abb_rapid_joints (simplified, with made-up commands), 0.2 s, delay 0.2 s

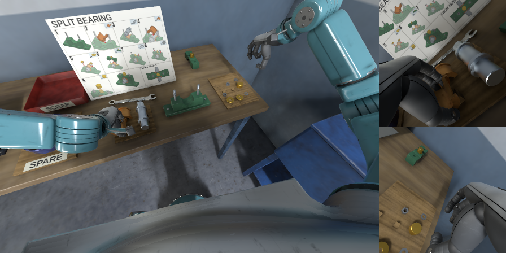R joints 64 54 -31 97 55 -85 22, 587 -367 142, 0 0 -100, 100 3 0, 28, tips 16 17 107, 16 76 108, 6 44 74. L joints 113 44 -125 137 33 -80 115, 454 187 38, 12 2 -99, -98 -15 -12, 44, tips 16 -18 124, 21 -77 125, 4 -77 125. Torso joints 256. Base. Camera 157 -14 446, 52 -11 -85, -20 -98 0
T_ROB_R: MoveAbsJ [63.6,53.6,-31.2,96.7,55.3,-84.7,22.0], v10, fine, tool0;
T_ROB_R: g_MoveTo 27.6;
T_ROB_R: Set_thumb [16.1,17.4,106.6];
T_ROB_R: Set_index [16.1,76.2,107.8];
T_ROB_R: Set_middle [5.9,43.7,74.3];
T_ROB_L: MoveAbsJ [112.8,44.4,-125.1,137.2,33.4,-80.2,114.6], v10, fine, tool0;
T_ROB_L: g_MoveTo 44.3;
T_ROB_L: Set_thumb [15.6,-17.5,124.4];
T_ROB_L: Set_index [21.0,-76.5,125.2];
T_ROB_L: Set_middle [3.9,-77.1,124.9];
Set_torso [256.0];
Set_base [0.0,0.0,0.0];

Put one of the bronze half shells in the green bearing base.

T_ROB_R: MoveAbsJ [63.5,53.6,-31.2,96.6,55.3,-84.6,21.9], v10, fine, tool0;
T_ROB_R: g_MoveTo 27.8;
T_ROB_R: Set_thumb [16.0,17.3,106.5];
T_ROB_R: Set_index [15.8,76.3,107.8];
T_ROB_R: Set_middle [5.9,43.7,74.4];
T_ROB_L: MoveAbsJ [117.9,36.7,-115.5,135.0,46.4,-84.8,113.8], v300, fine, tool0;
T_ROB_L: g_MoveTo 29.4;
T_ROB_L: Set_thumb [16.7,-38.5,120.4];
T_ROB_L: Set_index [21.0,-62.4,123.2];
T_ROB_L: Set_middle [3.9,-70.0,123.9];
Set_base [0.2,0.3,0.0];
